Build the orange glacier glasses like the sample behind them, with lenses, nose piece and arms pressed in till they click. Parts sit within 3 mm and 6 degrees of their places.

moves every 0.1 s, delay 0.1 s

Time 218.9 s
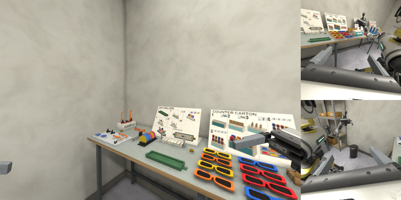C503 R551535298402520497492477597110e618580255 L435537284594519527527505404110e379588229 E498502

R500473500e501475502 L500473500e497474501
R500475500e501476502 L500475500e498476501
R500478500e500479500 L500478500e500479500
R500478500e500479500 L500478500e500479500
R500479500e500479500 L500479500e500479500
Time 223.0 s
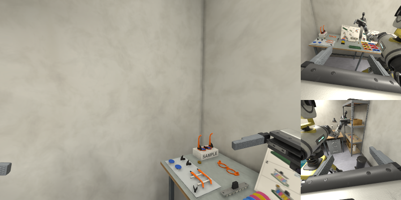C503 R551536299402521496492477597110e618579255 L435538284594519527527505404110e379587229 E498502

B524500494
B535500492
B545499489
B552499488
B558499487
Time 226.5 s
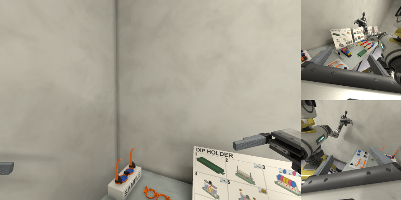C503 R551536298402520497492477597110e617579256 L436538285594519527527505404110e379587226 E498502

B507500466
B504500477
B502500489
R499500500 L499500499
hold
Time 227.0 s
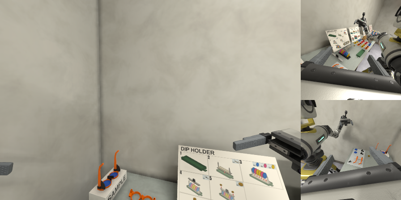C503 R551536298402520497492477597110e618579254 L435538284594519527527505404110e379587229 E498502

hold
hold
hold
E505513
E516539
E530573
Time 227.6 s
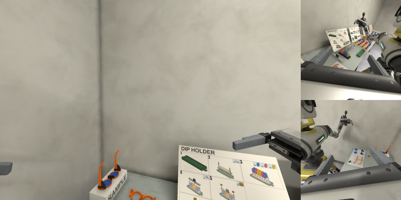C503 R551536298402521497492477597110e618579254 L435537284594519527527505404110e379587229 E498503

E542605
E551627
E554635
E551626
E541603
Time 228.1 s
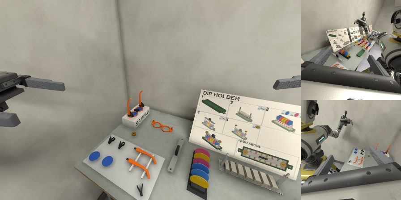C533 R565522285404521518513477597110e622565228 L449524296598519506506505400110e383574254 E511533

E527568
hold
hold
hold
hold
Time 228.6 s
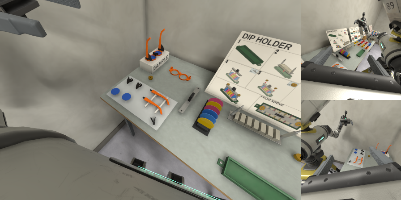C555 R573514279407521532527477594110e621557214 L460516307598519492491505401110e388565275 E519554

hold
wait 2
Le503503503
Le507506507
Le511508510
L501498501500500500460e510506511
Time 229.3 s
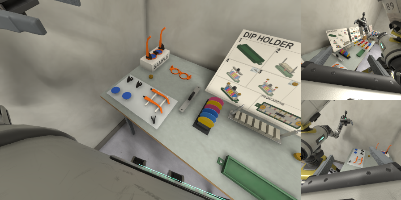C555 R573514279407521532527477594110e621557214 L460516307598519492491505401110e390566277 E519554

L505493504499499501460e501494510
L511492509498498503460e492482508
L521505518497496507471e489477506
L530519526496495510500e489476506
L535527529495494511500
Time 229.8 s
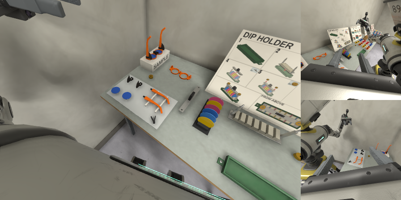C555 R573514279407521532527477594110e621557214 L465515311597524494493502400045e389562282 E519554

L536529530494494511500e491467511
L534530530494493511500e504479521
L533529530495493511500e517494530
L534530530496492511500e525501533
L535531530496492511500
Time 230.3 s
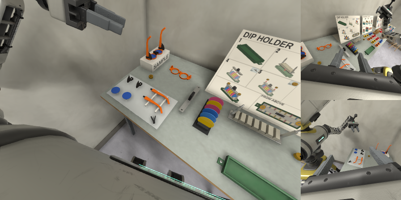C555 R573514279407521532527477594110e621557214 L484530327590543501505491401045e389550291 E519554

L535532529496491510500
L534533529496491510500
L533533529496491511500
L534533529496490511500
L534533529497489510500
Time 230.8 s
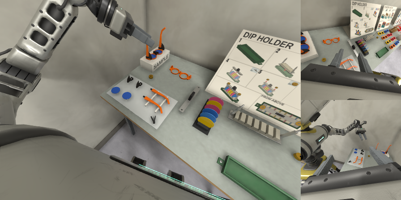C555 R573514279407521532527477594110e621557214 L501547343579560509522486403045e406553306 E519554

L533534529497489509500
L533534529497490509500
L533534529498490509500
L533534528499489509500
L532534528500488508500
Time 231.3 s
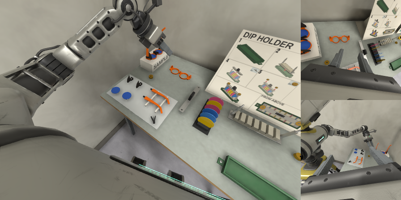C555 R573514279407521532527477594110e621557214 L519565358565574519542486410045e426555316 E519554

L532535527500487508500
L532536527500487508500
L532536527500488508500
L531535526500488508500
L529533525500489507500
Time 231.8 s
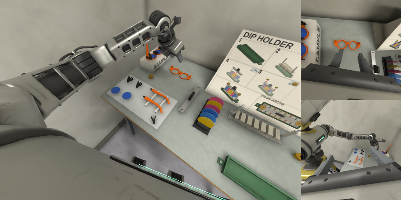C555 R573514279407521532527477594110e621557214 L535584373547583530562493422045e449555319 E519554

L526531522500490506500
L517527514501493504500
L509522506501497502500
L503514501
hold
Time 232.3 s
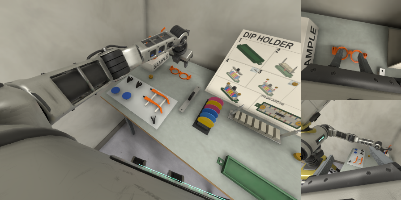C555 R573514279407521532527477594110e621557214 L545599383534587537573500432045e471551316 E519554

hold
hold
L501512500
L501523500
L501525499
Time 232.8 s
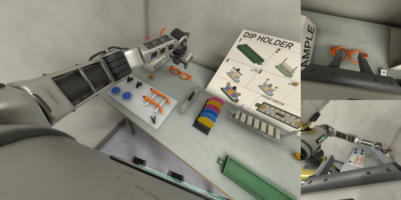C555 R574514279407521532527477594110e621557214 L546602383534586537573500432045e472552316 E519554

L500520500500499500500
L500517499
L500514499
L500508500
hold
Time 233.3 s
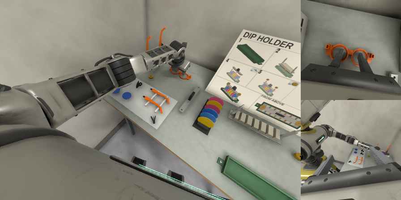C555 R573514279407521532527477594110e621557214 L546613382534587537573500432045e475555313 E519554

hold
hold
L500500500500500500495
hold
L500500500500500500495
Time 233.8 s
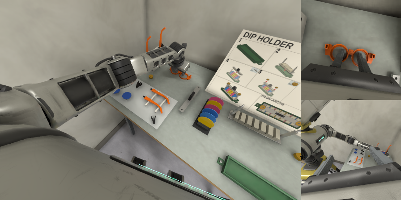C555 R573514279407521532527477594110e621557214 L546613382534587537573500432040e476555313 E519554

hold
L500500500500500500495
hold
L500500500500500500495
hold
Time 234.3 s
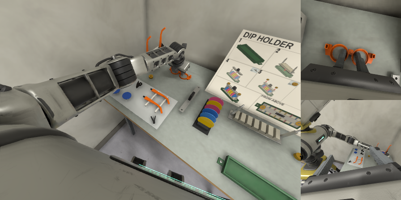C555 R573514279407521532527477594110e621557214 L546613382534587537573500432025e476555313 E519554

L500500500500500500495
hold
L500501500500500500495
L500500500
L500500500500500500495
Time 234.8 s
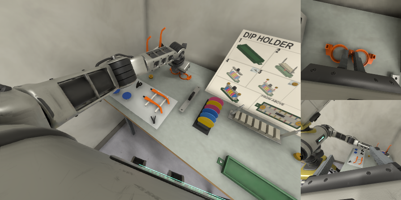C555 R573514279407521532527477594110e621557214 L546613382534587537573500432017e476555313 E519554

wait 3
L499488500
L498477497
L491477487500501500500
L484485475499503500500
L478491465499504500500e454520502
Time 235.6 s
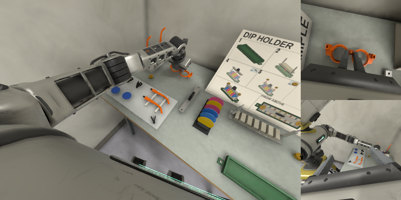C555 R574514279407520532527477594110e621557214 L545606380534586537573500432017e469556315 E519554

L475493459499504501500
L473493455500504501500
L473494454499504500500
L476496452499504500500
L480498451499504500500
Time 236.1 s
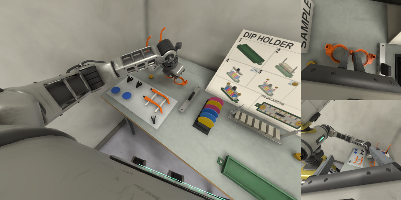C555 R574514279407520532527477594110e621557214 L532601359536587534568500427017e445564315 E519554

L485499449499505500500
L488500447499505500500
L493501446500504501500
L499502446500504501500
L505502447499504500500
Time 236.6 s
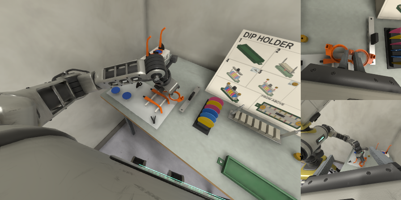C555 R574514279407520532527477594110e621557214 L524601331539587531562500422017e432569310 E519554

L508504447499505500500
L512505448500505500500
L515507449500504500500
L516508451500504500500
L516508453500504500500
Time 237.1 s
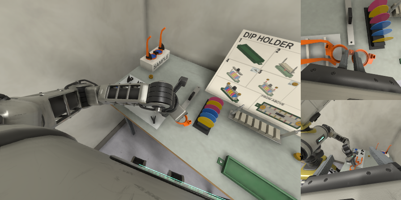C555 R573514279407521532527477594110e621557214 L529603303541587528556500417017e439576306 E519554

L514507461500503500500e523508493
L510508471500503500500e517500500
L506511483e508498502
L503514492e501502499
L501515497
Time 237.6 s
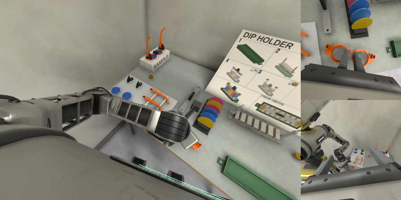C555 R573514279407521532527477594110e621557214 L535608285543587526552501414017e450580303 E519554

L500515499
L500510501
hold
L499501500
hold
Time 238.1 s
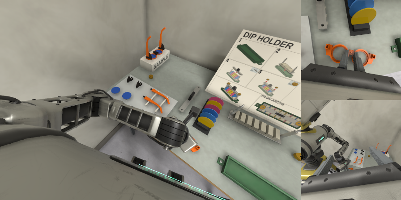C555 R574514279407521532527477594110e621557214 L535613285543587526551500414017e448581301 E519554

L500500500500500500505
hold
L500500500500500500528
hold
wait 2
L500497500
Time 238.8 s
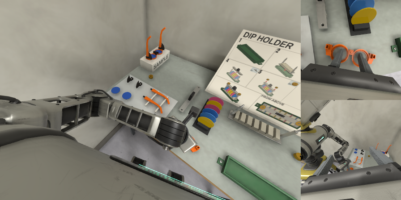C555 R573514279407521532527477594110e621557214 L535613285543587526551500414045e448581301 E519554

L499485501
L494476504499499501500e503489511
L482477513497497503500e493479520
L469484522496495506500e479477519
L460487528495493508500e468481514
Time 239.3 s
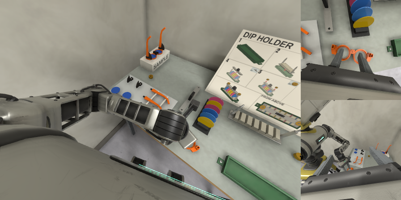C555 R573514279407520532527477594110e621557214 L531606287541588525553500415045e448576306 E519554

L457488529494493508500
L456490530494493508500
L456491531496492507500
L456493532498492505500
L456494532500492504500
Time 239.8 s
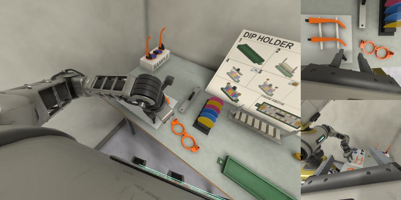C555 R574514279407520532527477594110e621557214 L509599302525595521564500423045e428566310 E519554

L456495533501492503500
L456496533502492503500
L456496533502492503500
L456497532501493503500
L456499532500493501500
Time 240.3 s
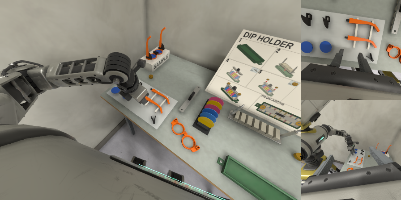C555 R574514279407520532527477594110e621557214 L485597320517595525574505433045e405555305 E519554

L456501532500493499500
L457503532500493498500
L459504531499493497500
L461504530499493497500
L466505525499494498500
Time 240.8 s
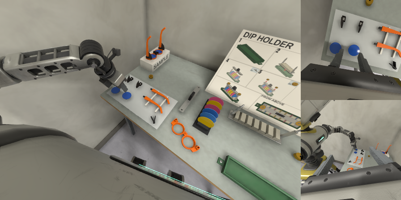C555 R574514279407520532527477594110e621557214 L462597337515595526582503443045e388544293 E519554

L479511516
L490514507500499499500
L497509502
L499503500
hold
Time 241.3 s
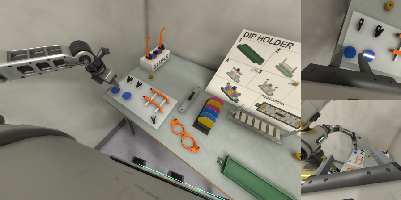C555 R573514279407521532527477594110e621557214 L452602344516595526585500448045e385540288 E519554

hold
L500500500500500500515
hold
hold
hold
L500503501
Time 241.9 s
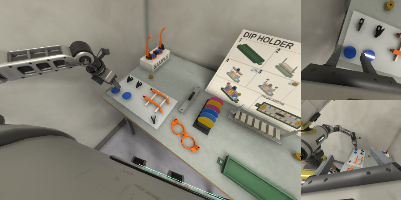C555 R573514279407521532527477594110e621557214 L452602344516595526585500448060e385540288 E519554

L501512501
L501520501
L501520501
L501515500
L500507500
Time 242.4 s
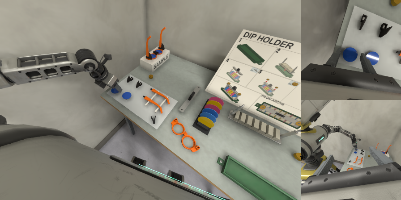C555 R574514279407521532527477594110e621557214 L452610345516595526585500448060e386543289 E519554

hold
hold
L500500500500499500484
hold
L500500500500500500500
hold
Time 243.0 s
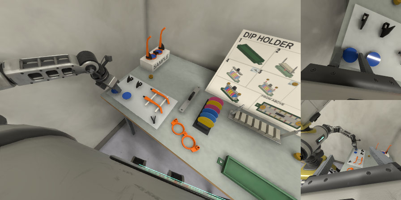C555 R574514279407521532527477594110e621557214 L452611345516595526586500449047e386544289 E519554

hold
hold
L502488499
L505478497
L517479488500498501500
L529486480500497502500
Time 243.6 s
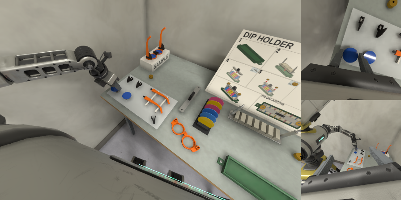C555 R573514279407521532527477594110e621557214 L454605344516595527586500449047e386543289 E519554

L537490475500496502500
L540491473499496501500
L542493471499496501500
L542494471499496500500
L542496471498496498500
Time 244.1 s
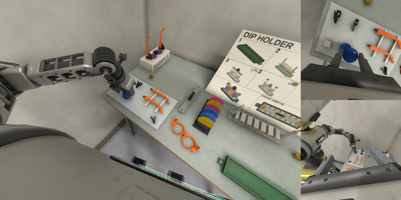C555 R573514279407521532527477594110e621557214 L475600330511596527589502455047e396552298 E519554

L543498471498497496500
L543500471497497496500e539520516
L543500471497497495500
L543500470497497495500
L543501470497497496500
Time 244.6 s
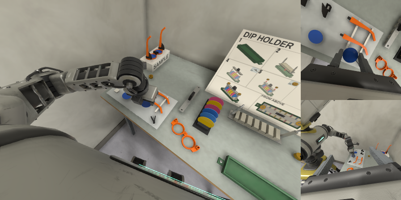C555 R573514279407521532527477594110e621557214 L497599314516596524592494461047e417564307 E519554

L543503471499496499500e552506512
L542505472501496502500e556492518
L540507473503495503500e560484517
L539508473503495504500e561482512
L535508476503496503500e555481506
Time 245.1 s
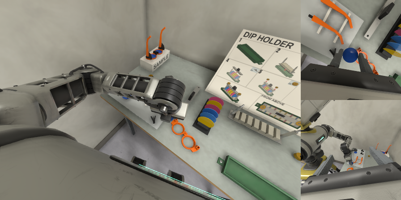C555 R573514279407521532527477594110e621557214 L520601299513596526595496468047e445565314 E519554

L528510481502497503500e545482501
L516514489501498502500e527487500
L507516496e509496500
L501512499
hold
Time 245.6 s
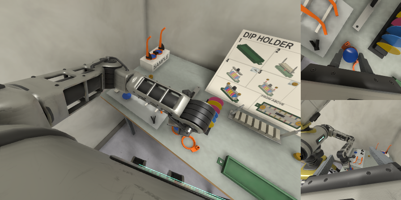C555 R573514279407521532527477594110e621557214 L530608292508595530596501472047e465558315 E519554

hold
hold
L500505499
L500510499
L500510500
L500508500
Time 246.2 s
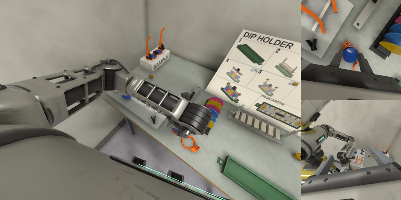C555 R574514279407521532527477594110e621557214 L530611292508595529596500472047e465559315 E519554

hold
hold
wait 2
L500501500500500500510
L500501500500500500507
hold
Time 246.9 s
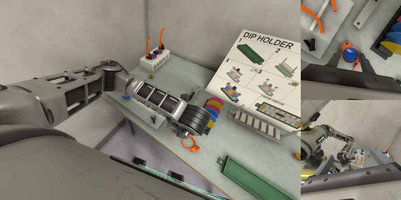C555 R574514279407521532527477594110e621557214 L530613292509595529596500472057e464560315 E519554

hold
hold
L500498500
L500495500
hold
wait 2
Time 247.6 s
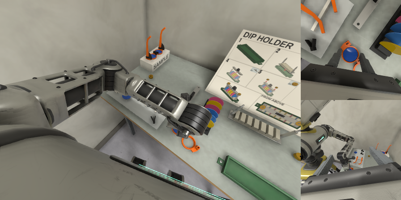C555 R573514279407520532527477594110e621557214 L530611292508595529596500472054e464560315 E519554

L500500500500500500460
L500500500500500500460
L500500500500500500466
hold
L500502501
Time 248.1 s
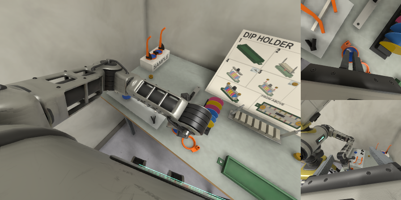C555 R573514279407521532527477594110e621557214 L530611292508595529596500472012e464560315 E519554

L501505502
L501508502
L501509501
L500510500
L500514500
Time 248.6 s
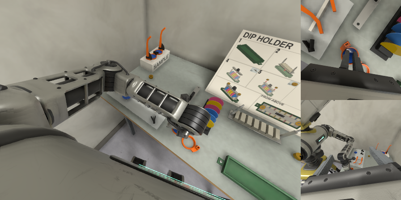C555 R574514279407521532527477594110e621557214 L530613293509595530596500472012e464560315 E519554

L500516500
hold
hold
L500502501499500500509
L498490502
L489481509498503498500
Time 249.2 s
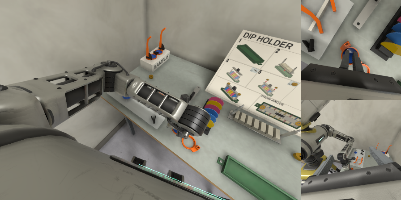C555 R573514279407521532527477594110e621557214 L530613293509595530596500472021e464560315 E519554

L478476515497506497500
L468479522497509496500
L463482526497511496500
L459486528498511498500
L457488529500511500500
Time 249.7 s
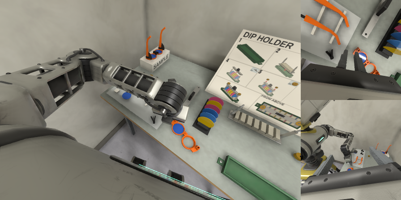C555 R574514279407520532527477594110e621557214 L517603301517596524592494460021e443553320 E519554

L456491530502510503500e443476493
L456492531503509505500
L455494531504509506500
L455495531504510505500
L456498531502510502500
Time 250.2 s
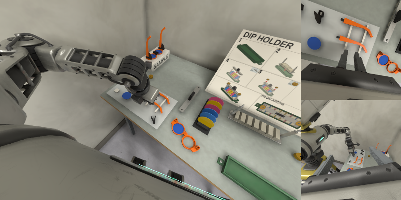C555 R574514279407520532527477594110e621557214 L494598317516596524583500444021e414542315 E519554

L457501530500510500500
L459502528500510498500
L464504525500510498500
L476510517500507499500
L488514509
